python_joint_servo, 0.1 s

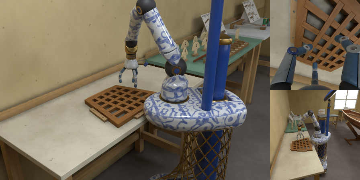R joints 10 23 -52 129 30 40 -127, 250 -283 112, 1 0 -100, 74 68 1, 84, tips 0 -16 147, 58 34 147, -58 33 147. Torso joints 592. Base. Camera 472 1311 791, -14 -90 -42, -99 16 -1
arm.servo_j([0.182, 0.406, -0.914, 2.260, 0.525, 0.693, -2.218])
arm.gripper.move(0.084)
arm.move_thumb(0.000, -0.016, 0.147)
arm.move_index(0.058, 0.034, 0.147)
arm.move_middle(-0.058, 0.033, 0.147)
torso.move(0.592)
base.move(0.000, 0.000, 0.000)

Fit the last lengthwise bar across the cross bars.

arm.servo_j([0.136, 0.367, -0.961, 2.240, 0.458, 0.743, -2.158])
arm.move_middle(-0.059, 0.034, 0.147)
